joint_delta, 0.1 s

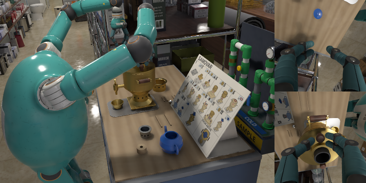R joints 118 46 -73 84 121 -103 -104, 429 -55 269, -13 3 -99, -98 14 13, 25, tips 0 -22 145, 12 20 146, -12 21 147. L joints 126 80 -93 95 -62 98 -131, 442 297 272, 0 0 -100, -99 -15 0, 30, tips 0 24 146, 12 -23 147, -12 -23 146. Torso joints 476. Base. Camera -4 -1137 727, 31 83 -46, 92 -38 -7

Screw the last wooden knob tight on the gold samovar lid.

R505475496487485473224500t500501500i500500500m500500500 L501501500501500501500501t500500500i500500500m500500500 B500500500
